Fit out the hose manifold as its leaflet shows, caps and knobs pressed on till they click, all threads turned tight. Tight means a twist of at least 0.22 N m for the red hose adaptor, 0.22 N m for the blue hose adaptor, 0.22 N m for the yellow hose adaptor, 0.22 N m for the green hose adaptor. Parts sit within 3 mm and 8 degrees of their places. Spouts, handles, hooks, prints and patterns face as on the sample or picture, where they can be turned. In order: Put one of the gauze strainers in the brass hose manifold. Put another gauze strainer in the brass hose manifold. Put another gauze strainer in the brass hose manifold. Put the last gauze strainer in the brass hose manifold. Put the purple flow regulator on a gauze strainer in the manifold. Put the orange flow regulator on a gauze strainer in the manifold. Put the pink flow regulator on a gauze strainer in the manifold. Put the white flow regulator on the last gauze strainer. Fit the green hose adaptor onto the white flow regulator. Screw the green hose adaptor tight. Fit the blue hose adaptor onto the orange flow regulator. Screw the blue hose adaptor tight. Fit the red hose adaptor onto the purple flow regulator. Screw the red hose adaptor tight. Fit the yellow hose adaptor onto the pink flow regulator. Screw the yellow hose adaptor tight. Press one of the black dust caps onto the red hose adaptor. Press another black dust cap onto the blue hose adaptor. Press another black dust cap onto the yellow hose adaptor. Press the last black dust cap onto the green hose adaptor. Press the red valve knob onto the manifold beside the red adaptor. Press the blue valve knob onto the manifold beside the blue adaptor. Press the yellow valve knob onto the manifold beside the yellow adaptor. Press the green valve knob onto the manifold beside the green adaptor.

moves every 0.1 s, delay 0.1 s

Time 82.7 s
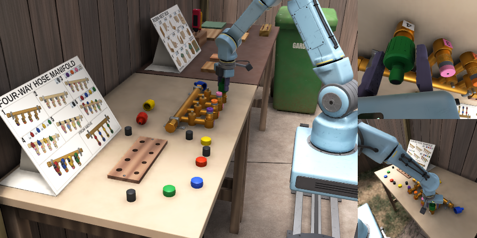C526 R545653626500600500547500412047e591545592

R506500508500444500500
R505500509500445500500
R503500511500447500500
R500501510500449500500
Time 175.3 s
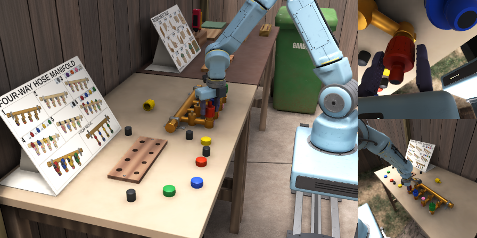C526 R530654577500600500585500553047e585544582

R494500503500466500500
R495500500500479500482
R497500499500491500500
R499500499
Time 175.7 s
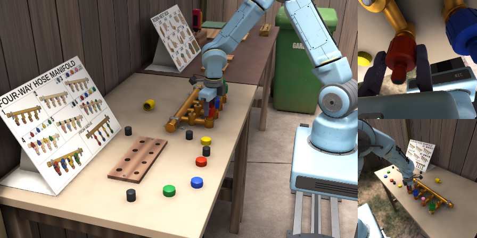C526 R527654579500600500547500588044e584546588

R500500499
hold
hold
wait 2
R502500499500511500500
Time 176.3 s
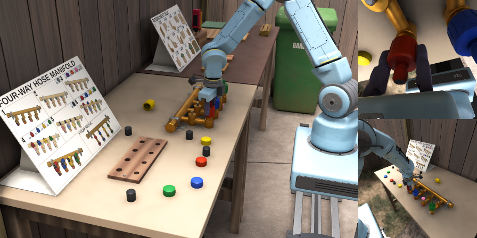C526 R527654578500600500546500589037e584546588

R503500498500523500500
R504500496500535500500
R505500494500545500500
R504500493500551500500
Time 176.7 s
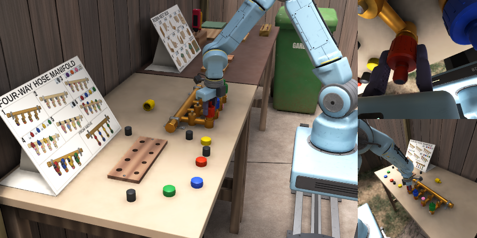C526 R528654577500600500572500570037e584545584

R503500492500555500500
R501500491500555500500
R500500491499556500500
R498500492499556500500
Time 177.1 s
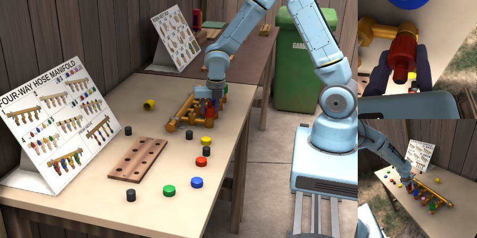C526 R529654574500600500600500497037e583542575

R496500493499555500500
R495500494499557500500
R493501495500558500500
R492501497500559500500
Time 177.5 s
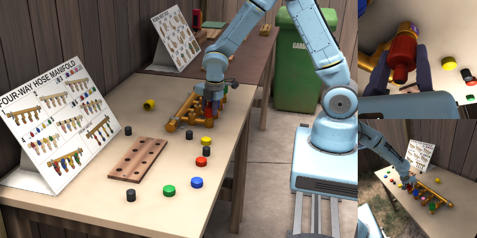C526 R528654571500600500564500423037e580542567

R492501499499559500500
R492501501500558501500
R492501503500558501500
R493500505500559501500
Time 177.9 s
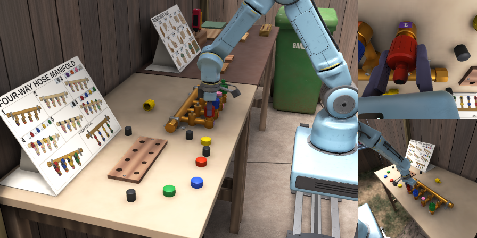C526 R524654570500600500481500402037e577543559

R494500507500559501500
R496500508500558501500
R497500509500559501500
R499500510500559501500
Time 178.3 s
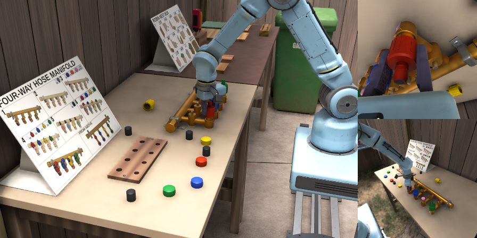C526 R521654571500600500418500443037e573545552

R501500510500558501500
R503500510500559501500
R505500509501559501500
R507500508501559501500
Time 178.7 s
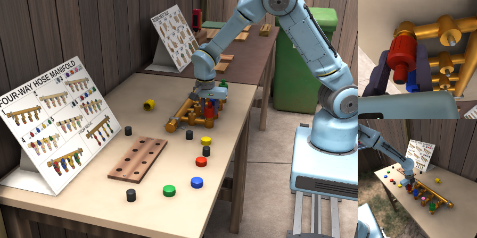C526 R520654576501600499407501538037e570547545

R508500507501558502500
R509500505501554501500
R509500504501550501500
R509500502502545501500
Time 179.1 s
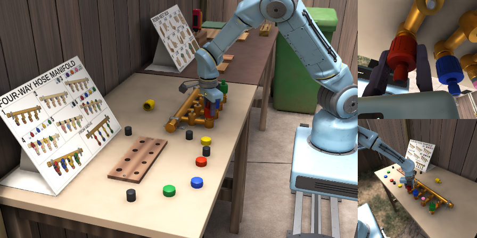C526 R523655578501600499460501592037e568550537

R508500501502540501500
R507500501501535500500
R506500501501530500500
R505500500501526500500
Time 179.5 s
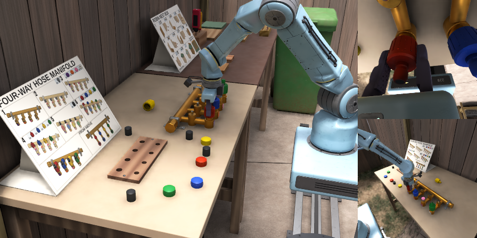C526 R526655578500600499524501597037e566553530

R504500500501522500500
R503500501501514500500
R502500502501507500490
hold
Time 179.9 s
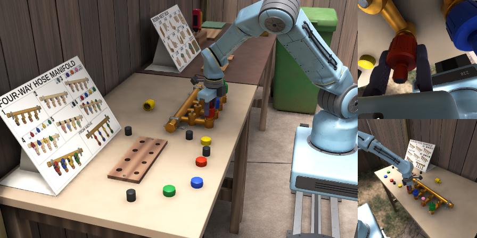C526 R527655577500600499556501583037e565555525

hold
hold
hold
R502500503501505500500
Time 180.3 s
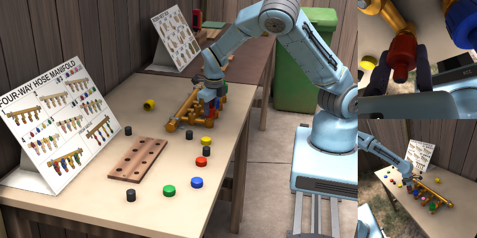C526 R527655577500600499558501582036e565555524

R502500502501510500500
R503500502501513500500
R503500502501513500500
R502500502501509500500
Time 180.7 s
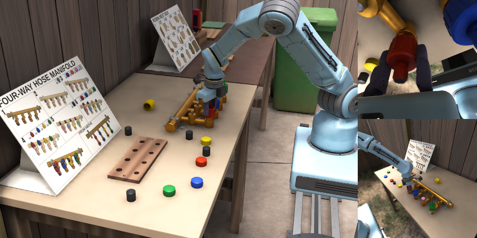C526 R528655577500600499563501577036e565556523

hold
hold
R502500503501503499518
hold
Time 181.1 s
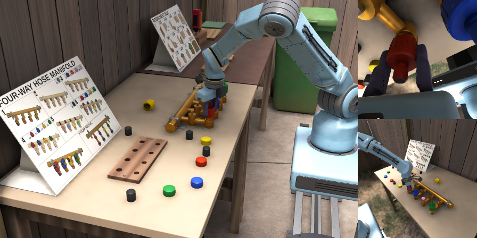C526 R528655577500600499570501572036e565557522

R501500501500501500500
hold
R501497501
R502491502
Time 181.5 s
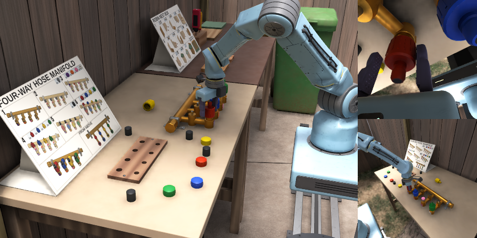C526 R528654577500600500571500570054e565557522

R500482504498495501500
R494473508495487503500
R485475515493479505500
R475486521491473507500
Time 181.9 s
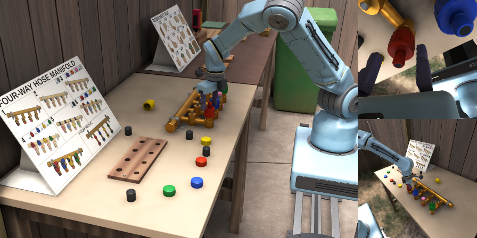C526 R527647579498600496564504576054e569552526

R468496526490470508500
R463501529491469510500
R461503530491469513500
R459504530491469515500
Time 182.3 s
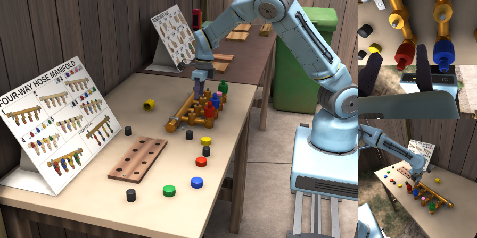C526 R516643588491598482530519593054e564552547

R458505531492469516500
R457506529494470517500
R457505529494471519500
R458504528494472520500
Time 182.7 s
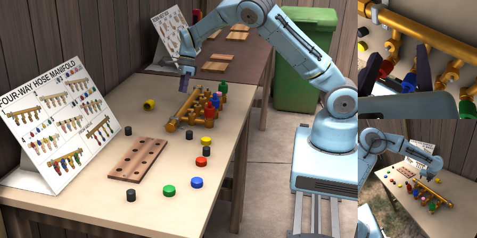C526 R498644601482592464480532593054e556562570

R460504527495473521500
R464504522497476522500
R468505520497477522500
R472505517497478521500
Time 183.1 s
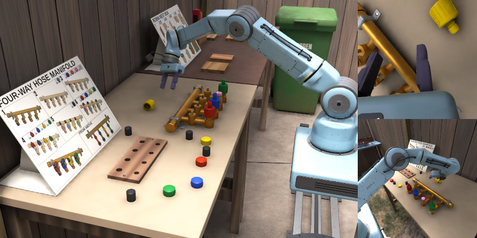C526 R479646614473580447431523569054e551579592

R476509514498480522500
R480511510499482522500
R484511508499486517500
R488511507499491512500
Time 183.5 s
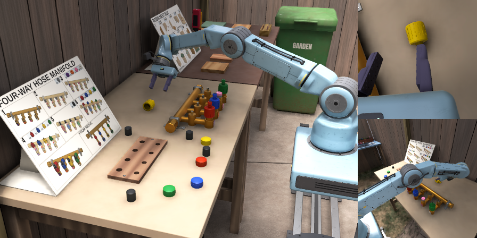C526 R468648621467568435410498544054e549600606

R494507503500496506500
R498502501500499502500
hold
hold
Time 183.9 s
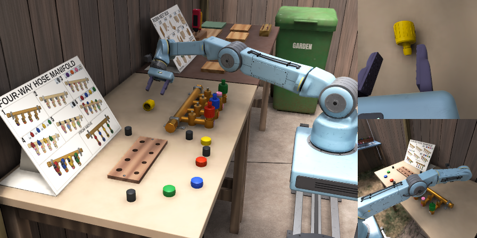C526 R465651623465564432407488536054e548613610

R498503496
R496506492
R495510489
R496513489
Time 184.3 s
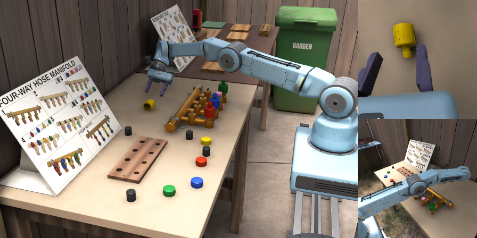C526 R464653621465564431408488536054e548613609

R496514489
R496514489
R496513490
R496513491
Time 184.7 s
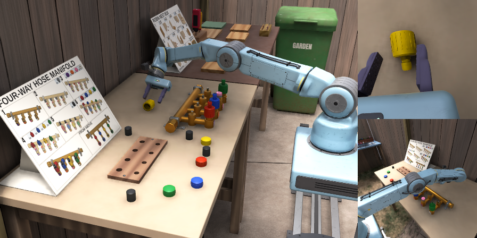C526 R462658616465564431408488536054e546611606

R497512492
R498509494500500500477
R499504496
R500502498
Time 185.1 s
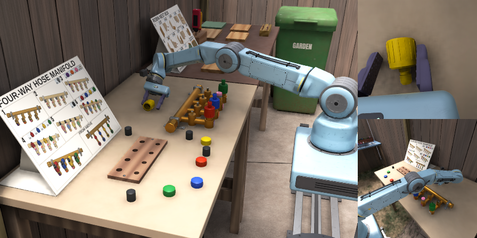C526 R461663613465564431408488536053e545612605

hold
hold
R500493500501499501500
R500485499502497503500
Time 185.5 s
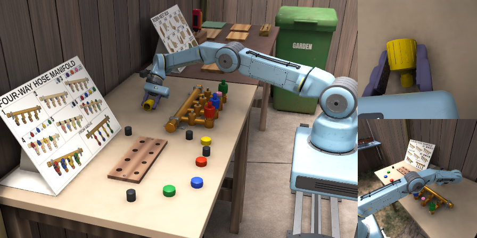C526 R461664612465564431408488536037e545612604

R502474498506489509490
R504468497511480516500
R509467496513475521500
R514470495514472523500
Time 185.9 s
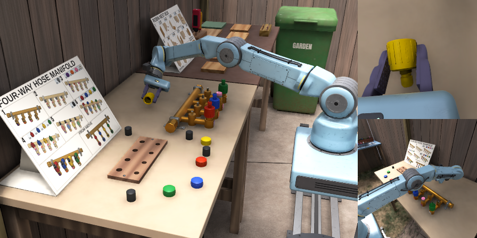C526 R462654612467565432406472519037e546605604

R521474495514471523500
R525477496513471523500
R530482496512471522500
R534486496512470522500
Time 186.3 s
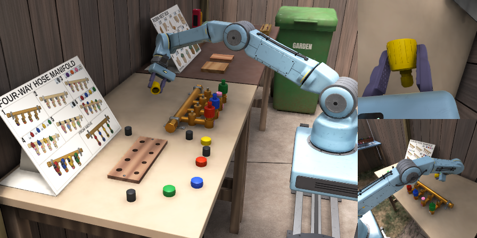C526 R470642609472568432424441473036e552589604

R538489496511470523500
R541492497511470523500
R544494497510470522500
R546496497510469522500
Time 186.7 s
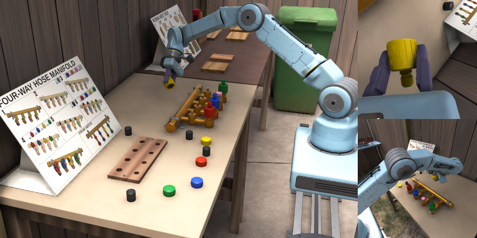C526 R486637608478571433468430437036e565574606

R546498499509469523500
R545498500508469522500
R546498501508468522500
R546499502507468523500
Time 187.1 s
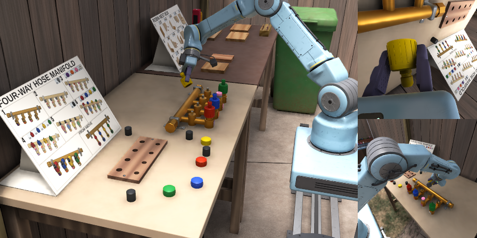C526 R506636607484573434524438426036e580563609

R544501502506469522500e531487505
R542502503506469522500
R539504503505468522500
R537507505505468522500
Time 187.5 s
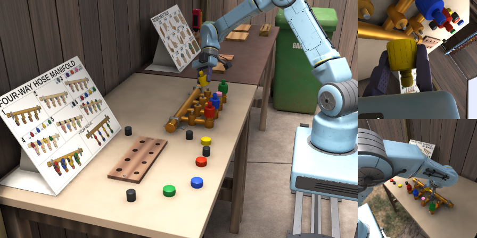C526 R526637608490575435574462444036e594557612

R530511505504470521500
R524514504503472519500
R515514503502478514500
R506511502501486509500
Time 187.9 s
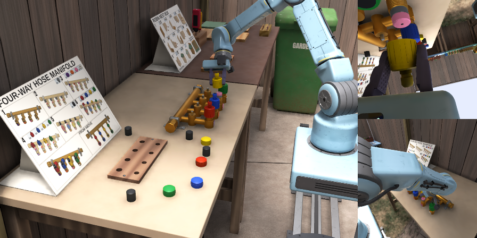C526 R540641610495576436598492483036e604557617

R501506501
hold
R500500500500500500500
hold
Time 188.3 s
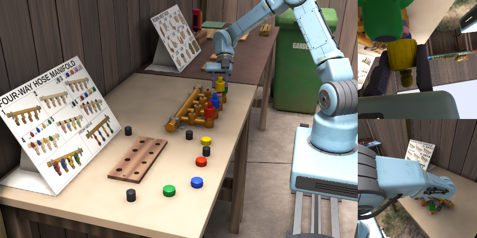C526 R541644611497577436600500496036e605559620

hold
R499503498
R498507498
R498510498
R499511499
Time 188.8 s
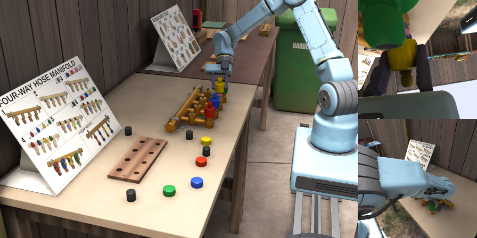C526 R541645610497577436600500496036e605560621

R500511500
R500510500
R500509500
R500508500
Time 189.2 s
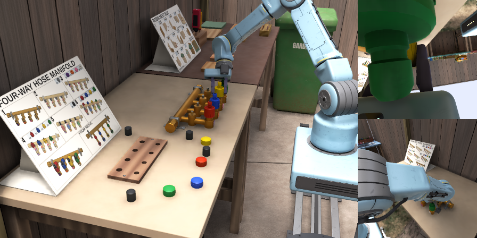C526 R541650610497577436600500496036e604562622

R500505500
hold
R500501499
hold
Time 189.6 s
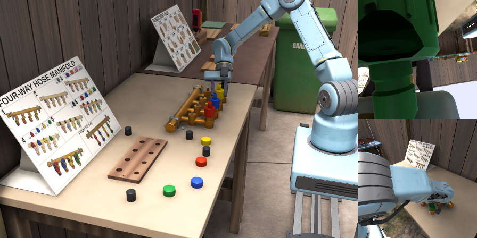C526 R541652610497577436600500496036e603563623

R500501499500500500519
hold
hold
hold
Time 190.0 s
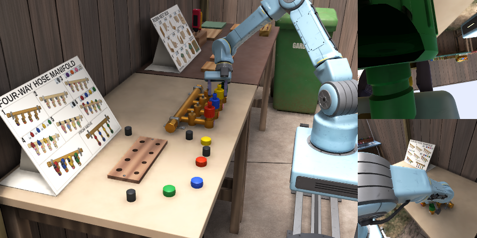C526 R541653610497576436600500495055e603563623

R500500500501499500500
R504500500504499500500
R507500501508497501500
R507500504519490501500
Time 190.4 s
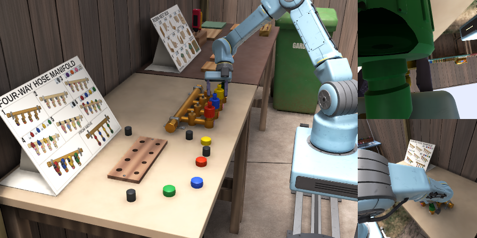C526 R542653610498579439600500497056e603562622

R503500507530482502500
R499499507534473506500
R497498510531465509500
R495498511524461509500
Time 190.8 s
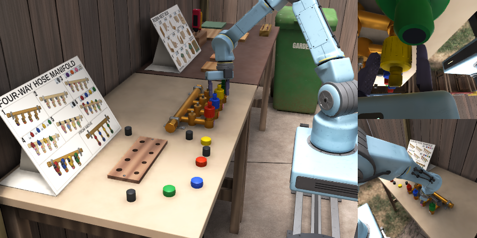C526 R543653613505597477596502529056e600552609

R495498509517463508500
R496498506509472505500
R497499504503482502500
R498500502501491500500
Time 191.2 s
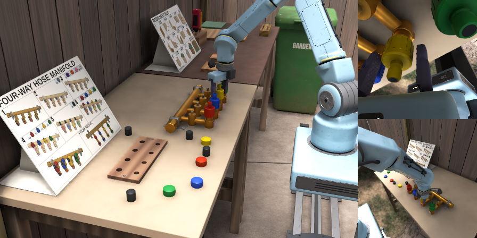C526 R541652616500600499573500568056e600547603

hold
hold
hold
R498502498500501500491
R496503496500500500473
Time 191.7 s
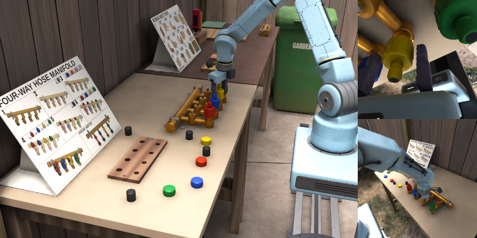C526 R541652617500600500567500574056e600547603

R497502497
R499500499
hold
hold
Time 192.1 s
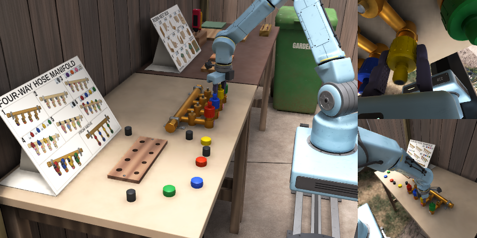C526 R540653616500600500567500574037e599548603

R501500499499511500500
R502500497499523500500
R503500495499536500500
R503500493499546500500
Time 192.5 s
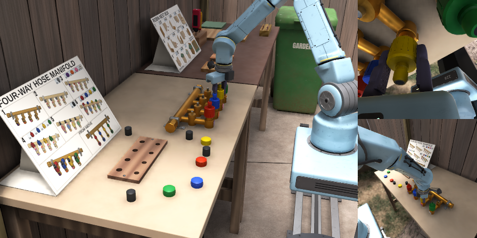C526 R540653615500600500575500566037e598547602

R502500492499552500500
R500500492499554500500
R499500491499556501500
R497500492500556501500
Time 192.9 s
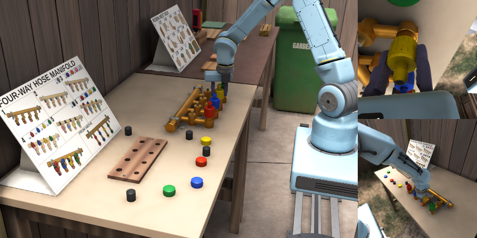C526 R541653612501600500600499491037e595544594

R495500493500555501500
R494500494500555501500
R493500496500556501500
R492500497500558501500
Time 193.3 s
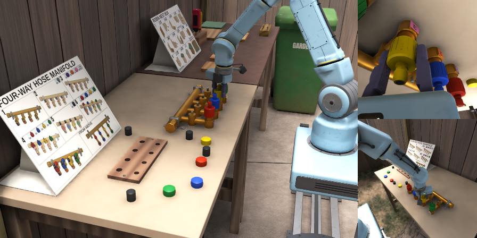C526 R539653608501600500560500420037e590543586

R491500499500559501500
R491500501500558501500
R492500503500559501500
R493500505500558501500
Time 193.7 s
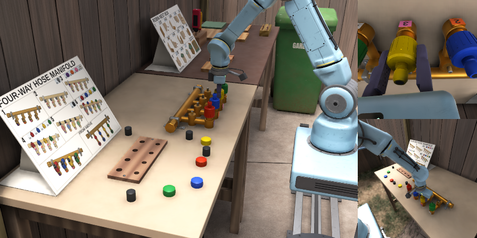C526 R535653608501600500476500403037e584544580

R494500507501559501500
R495500508501559501500
R498500510501559501500
R499500510501558501500
